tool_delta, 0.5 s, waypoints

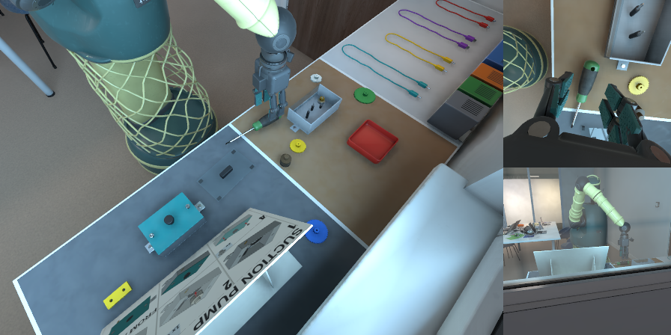R 48 564 498, 0 100 0, 56 0 -83, 58. Camera 645, -1 89 46, 100 1 0

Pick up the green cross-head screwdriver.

R501498510500501500500
